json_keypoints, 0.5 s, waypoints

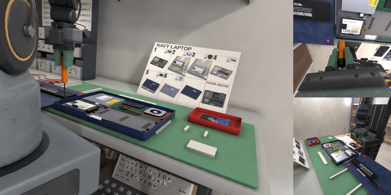R 327 267 168, 1 0 -100, 46 -89 0, 18. Base. Camera -6 -317 257, 78 57 -27, 62 -78 12
{"arm": {"points": [326.6, 266.8, 288.0, 318.6, 283.8, 168.0, 335.9, 250.2, 168.1]}, "base": [0.0, 0.0, 0.000]}

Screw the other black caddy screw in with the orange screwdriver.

{"arm": {"points": [322.2, 267.0, 281.5, 315.1, 279.0, 161.5, 330.7, 255.2, 161.6]}}
